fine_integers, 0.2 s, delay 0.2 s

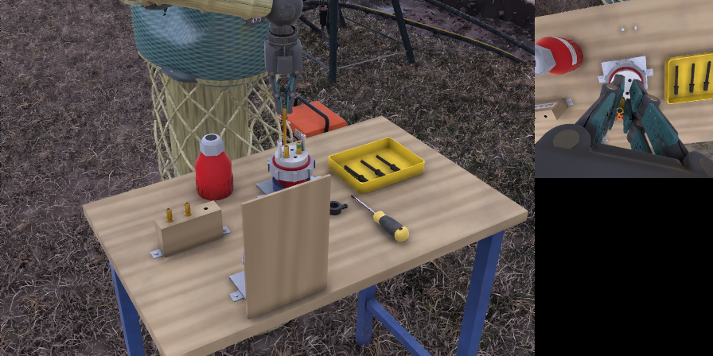R 582 -167 225, 0 1 -100, 49 87 0, 11. Base. Camera 1724 -943 913, -71 45 -54, 55 84 -2
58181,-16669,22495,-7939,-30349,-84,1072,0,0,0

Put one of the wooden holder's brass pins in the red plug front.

58140,-16584,21083,-7930,-30372,-113,709,7,0,6
